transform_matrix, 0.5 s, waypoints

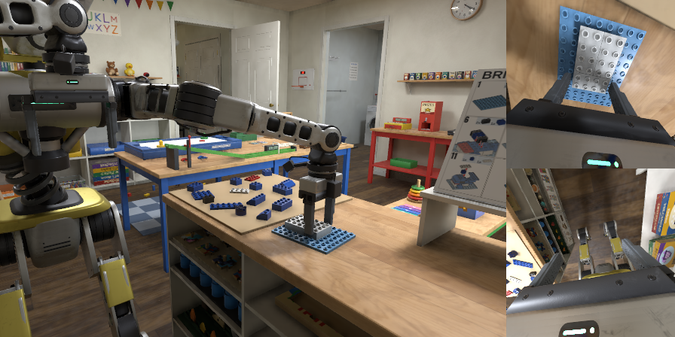R 279 20 1049, 0 0 -100, 0 -100 0, 110. L 449 488 833, 0 0 -100, -10 99 0, 70. Base. Camera 924 -102 1144, -76 61 -23, 63 78 1
right matrix: 1.000 0.000 0.000 0.279 0.000 -1.000 0.000 0.020 0.000 0.000 -1.000 1.049; gripper: 0.110
left matrix: -0.995 -0.103 0.001 0.449 -0.103 0.995 0.000 0.488 -0.001 0.000 -1.000 0.833; gripper: 0.070
base: 0.000 0.000 0.000

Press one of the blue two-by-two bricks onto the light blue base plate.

right matrix: 1.000 0.000 0.000 0.279 0.000 -1.000 0.001 0.020 0.000 -0.001 -1.000 1.049
left matrix: -0.994 -0.110 -0.003 0.374 -0.110 0.994 0.003 0.530 0.003 0.003 -1.000 0.888; gripper: 0.050
base: 0.001 0.000 0.000
